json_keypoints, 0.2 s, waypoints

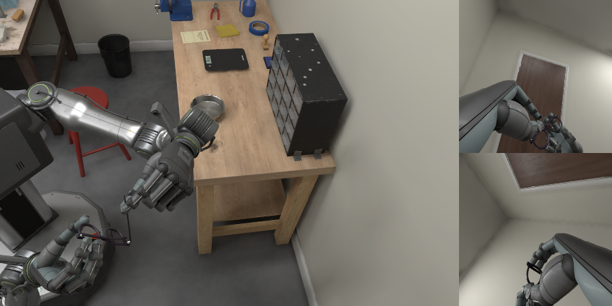R 736 -19 498, 19 75 64, 90 -39 19, 39, tips 17 26 148, 28 82 149, 7 84 149, -12 51 66, -26 50 61. L 758 66 513, -15 -93 -34, -69 34 -64, 0, tips 18 -46 148, 19 -66 150, 7 -52 82, -11 -49 72, -26 -48 66. Camera 1079 -109 1094, -33 53 -78, 81 59 6
{"right": {"points": [713.1, -108.8, 421.8, 709.3, -7.5, 492.5, 762.7, -30.8, 503.9], "thumb": [17.4, 25.7, 147.8], "index": [27.9, 82.3, 148.9], "middle": [7.1, 83.5, 148.6], "ring": [-11.9, 51.3, 66.4], "little": [-26.1, 49.7, 60.6]}, "left": {"points": [775.9, 177.7, 554.1, 751.5, 69.6, 507.0, 765.2, 62.8, 519.8], "thumb": [17.6, -45.9, 148.3], "index": [19.4, -66.1, 149.7], "middle": [7.2, -52.4, 81.9], "ring": [-11.4, -48.7, 72.5], "little": [-25.7, -47.8, 65.6]}}

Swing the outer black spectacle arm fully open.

{"right": {"points": [713.2, -108.8, 421.7, 715.9, -10.3, 493.8, 756.3, -28.0, 502.5], "thumb": [17.7, 35.9, 145.9], "index": [27.4, 77.6, 148.0], "middle": [7.8, 78.1, 147.2], "ring": [-12.1, 51.6, 66.1], "little": [-25.5, 49.3, 60.9]}, "left": {"points": [789.0, 196.7, 521.6, 758.9, 82.5, 498.1, 773.5, 77.8, 510.8], "thumb": [18.8, -51.2, 147.1], "index": [20.1, -62.2, 148.1], "middle": [7.2, -52.3, 81.9], "ring": [-11.5, -48.4, 72.8], "little": [-25.0, -47.7, 65.7]}}
